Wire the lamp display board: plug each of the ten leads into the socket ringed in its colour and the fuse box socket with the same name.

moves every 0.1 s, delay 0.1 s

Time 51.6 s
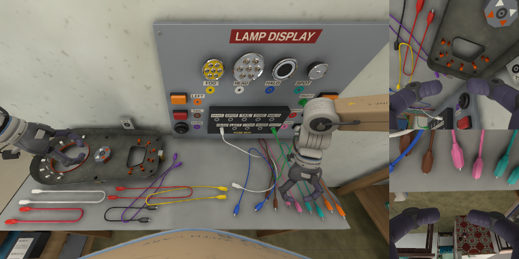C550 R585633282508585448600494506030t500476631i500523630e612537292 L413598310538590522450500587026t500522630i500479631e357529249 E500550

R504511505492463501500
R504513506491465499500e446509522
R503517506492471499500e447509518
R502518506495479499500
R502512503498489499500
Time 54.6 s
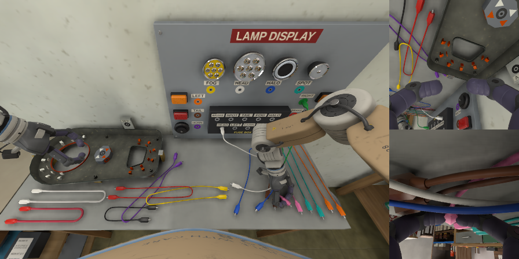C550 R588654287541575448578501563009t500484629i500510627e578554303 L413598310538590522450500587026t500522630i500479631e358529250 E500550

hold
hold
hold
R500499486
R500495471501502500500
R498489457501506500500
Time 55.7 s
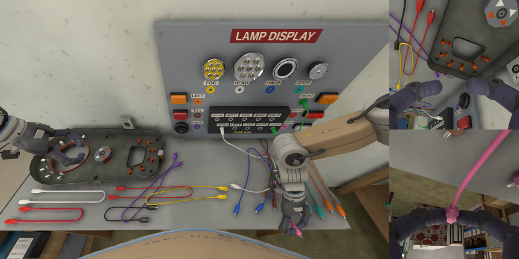C550 R582645262523581445593498536009t500485630i500510628e598549299 L413598310538590522450500587026t500522630i500479631e358529249 E500550

R485486496506537499500t500520486i500474482
R486489502506537499500
R486490508506537498500t500519488i500476484
R485490512505537498500t500515490i500480488
R486491516504538498500t500511493i500485492
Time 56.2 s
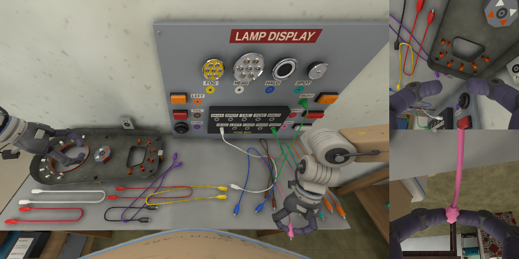C550 R573640262490587452596495472008t500485630i500510629e619546285 L413598310538590522450500587026t500522630i500479631e357529249 E500550

R487492518503537498500t500510493i500487493
R488492521503537498500
R488492522502536498500
R489493524502537499500e512496483
R489493525501537499500
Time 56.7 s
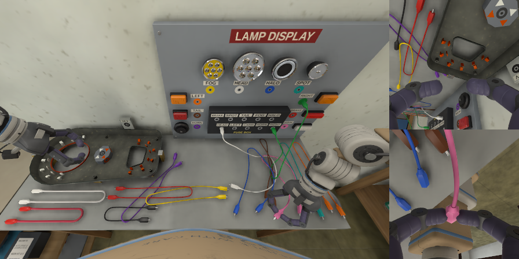C550 R565636274467590470558495419009t500485630i500510629e628544274 L413598310538590522450500587026t500522630i500479631e357529250 E500550

R490493526501537499500
R490493527501537500500
R491493529501537501500
R491493531501537501500
R492494531502536501500
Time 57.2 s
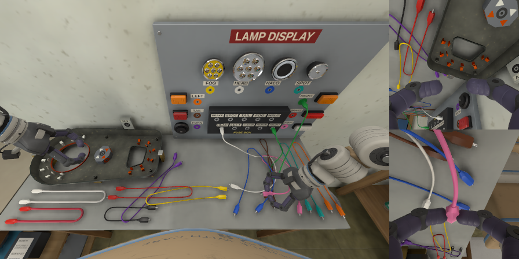C550 R560633289457590498496495400009t500485630i500510629e632544267 L413598310538590522450500587026t500522630i500479631e357529250 E500550

R493494531502536502500
R494494533503536503500t500511493i500486493e497501505
R494494533503535503500
R495494533504534503500
R495494533505533503500
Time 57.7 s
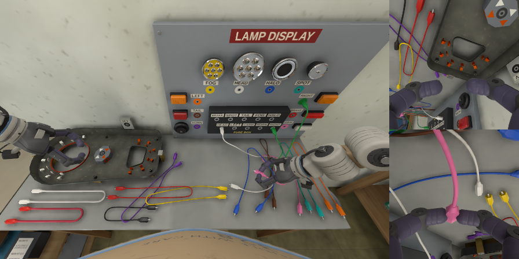C550 R557630307461588527439497421009t500485630i500510630e631545269 L413598310538590522450500587026t500522630i500479631e357529250 E500550

R496494533506532502500t500513491i500483490
R497494531505530502500t500515490i500480488
R498495529505527501500t500517488i500478485
R499496529506526501500t500514491i500482490e474500530
R500497527506523500500t500513491i500483490
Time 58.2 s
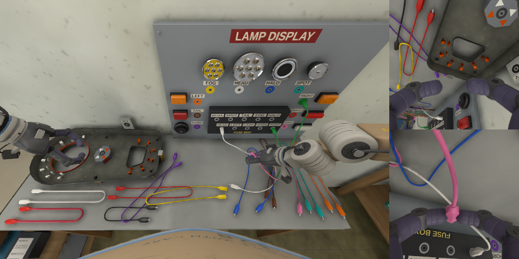C550 R556628324479583551407500463008t500485630i500510629e624547280 L413598310538590522450500587026t500522630i500479631e357529250 E500550

R501497527506521500500i500484491
R501497527506519500500i500483490
R501498527506518499500t500515490i500481488
R501500524504513499500t500517488i500478486
R501501518502508499500t500518486i500476483
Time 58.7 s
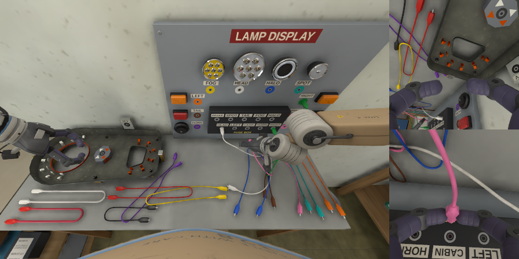C550 R556627339499578563400502496008t500485630i500510630e609548292 L413598310538590522450500587026t500522630i500479631e358529249 E500550

R501501509501504500500t500518487i500476484
Rt500515490i500481489
R501499499t500511493i500486493
Rt500510493i500487494
hold
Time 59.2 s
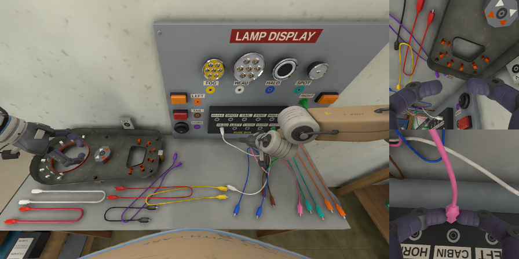C550 R556628343502577564400502501008t500485631i500510630e605549295 L413598310538590522450500587026t500522630i500479631e358529249 E500550

R501498499
R501494502500498500500
R500490505500496501500
R499489507500495502500
R499489507500495502500
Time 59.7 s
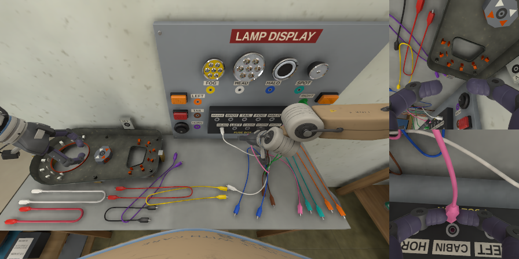C550 R556626345499577564400501498009t500485631i500510630e607548294 L413598310538590522450500587026t500522630i500479631e358529249 E500550

R500492507
R500496506
R500498505
R501499505
R501498503500499500500
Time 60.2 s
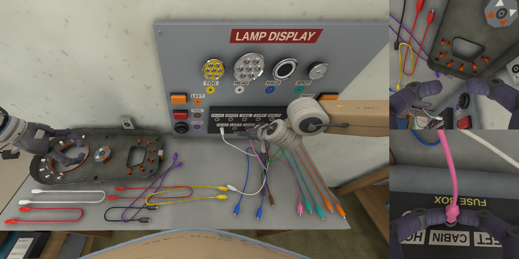C550 R556623348496577564400500494009t500485631i500510630e609546293 L413598310538590522450500587026t500522630i500479631e358529249 E500550

R501498501
R501498501t500512492i500484491
R501499502t500514490i500482488
R501499503t500516489i500479486e498497502
R501499504t500518487i500477484
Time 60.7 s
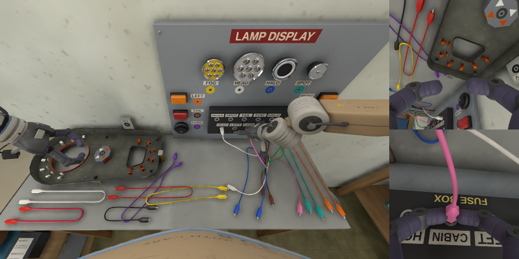C550 R556623350496577563400500493008t500485630i500510630e609546293 L413598310538590522450500587026t500522630i500479631e358529250 E500550

R501498505t500519486i500475482
R501497507t500520485i500474481
R501497509
R500497511
R500498512
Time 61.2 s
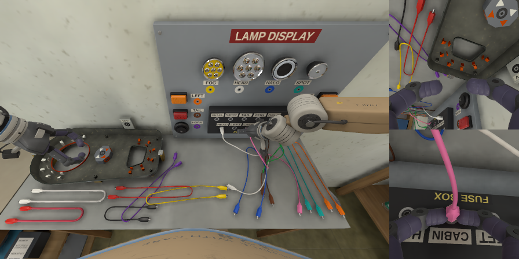C550 R556623352496577563400500493008t500485630i500510630e608545294 L413598311538590522450500587026t500522630i500479631e358529251 E500550

R500497512
Rt500519487i500473480
R500497511
hold
hold
R501497506
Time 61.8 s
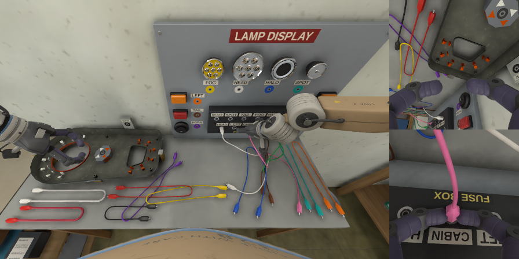C550 R555623353496578563400500493009t500485630i500510629e607545295 L413598311538590522450500587026t500522630i500479631e358529251 E500550

R501498501500500500500
R501498499
R501499497
R501499497
R501499497
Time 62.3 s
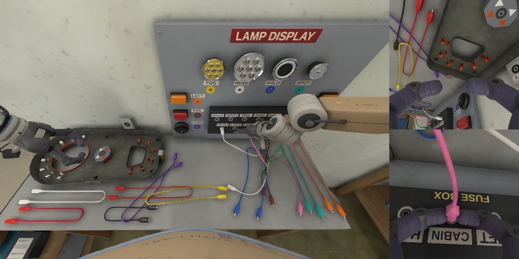C550 R556623351496577563400500493008t500485630i500510630e608545294 L413598311538590522450500587026t500522630i500479631e358529250 E500550

Rt500517489i500477484
Rt500513492i500482489
Rt500509495i500488494
R501499499t500503498i500495498
R501498500t500499500i500501500
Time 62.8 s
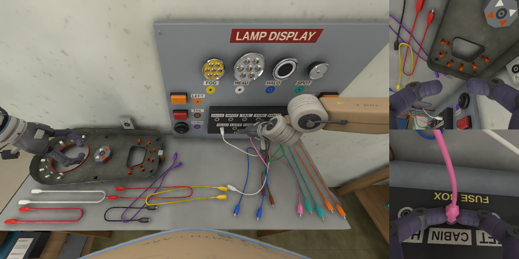C550 R556623351496578563400500493008t500485631i500510630e608545293 L413598310538590522450500587026t500522630i500479631e358529249 E500550

Rt500497499i500503500
R501498500501500500500t500495499i500505500
Rt500495499i500508500
R501498498t500499500
R501494495i500504501
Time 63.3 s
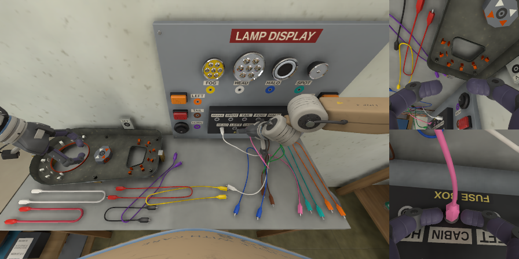C550 R556623351496577563400501493021t500479630i500516630e608545293 L413598310538590522450500587026t500522630i500479631e358529249 E500550

R501489490
R500485486499499500500t500501500
R498483483498498501500t500498500i500502500
R489481474494494502500
R478481465490490503500e496480503
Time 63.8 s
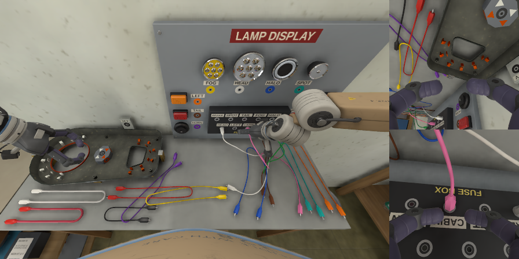C550 R555617345494578562400499490024t500479630i500520631e610542293 L413598310538590522450500587026t500522630i500479631e358529249 E500550

R468484459487486502500
R462491456487484501500
R458496454488484499500
R456498454490485498500e461488519
R455500454492486496500e445480521
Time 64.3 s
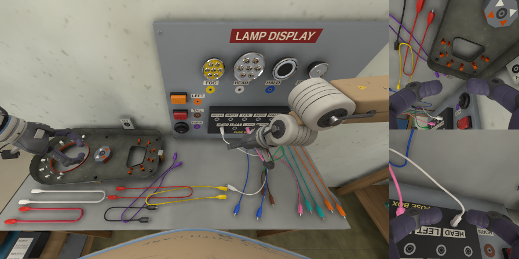C550 R536612324479589542406494467026t500478630i500521631e603534297 L413598310538590522450500587026t500522630i500479631e357529249 E500550

R458501456496487494500e436476518
R466502461499490494500e434475511
R475501470501494496500e444479504
R487501482e466487500
R496499492500499499500e487496500
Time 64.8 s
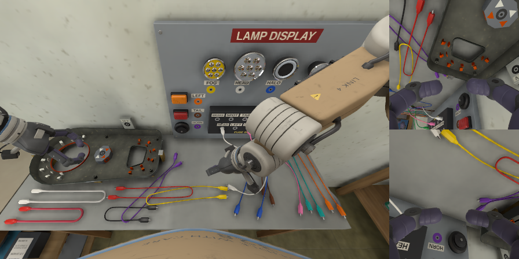C550 R519613305481592535413500451026t500478630i500521631e573523304 L413598310538590522450500587026t500522630i500479631e358529249 E500550

Re501502501
hold
hold
hold
B499505500
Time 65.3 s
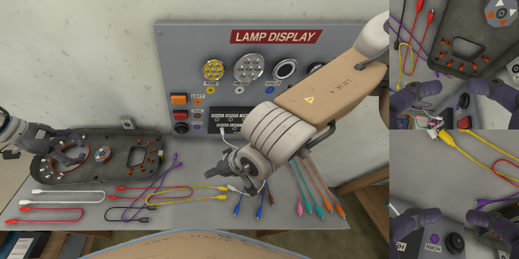C550 R518614304481592534413500451026t500478630i500521631e570523304 L413598310538590522450500587026t500522630i500479631e358529249 E500550

B497513500
B495522500
R498499498500500500500 B493530500
B491539500
B490545500
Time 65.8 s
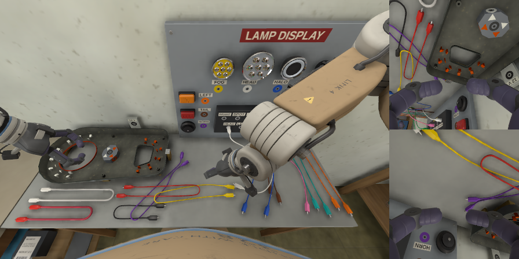C550 R518614304481592534413500451026t500478630i500521631e571523305 L413598310538590522450500587026t500522630i500479631e359529249 E500550

B489550499
B488554499
B487557499
B487556500
B487555500
